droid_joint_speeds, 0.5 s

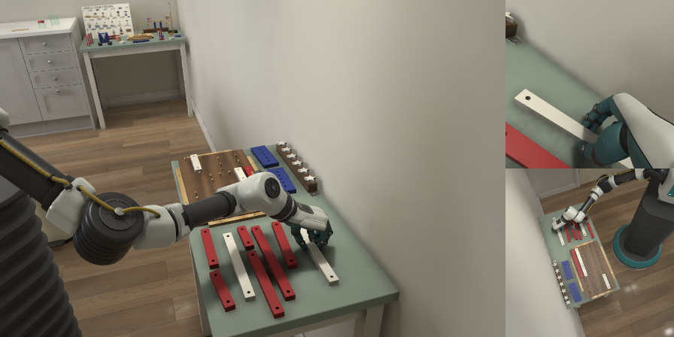R joints 1 53 70 22 -45 51, 400 -692 17, 7 -8 -99, 64 -76 10, 17, tips 15 31 125, 24 62 126, 6 63 125, -9 40 61, -21 39 54. Torso joints 399. Base. Camera -348 -911 663, 78 38 -49, 42 -91 -4

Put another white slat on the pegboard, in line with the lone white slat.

[-0.10, 0.12, 0.17, 0.06, -0.09, 0.11, 0.98, 0.000, 0.000, 0.000, 0.000, 0.000, 0.000, 0.000, 0.000, 0.000, 0.000, 0.002, -0.007, -0.002, 0.004, -0.004, 0.000, 0.000, 0.000, 0.000]
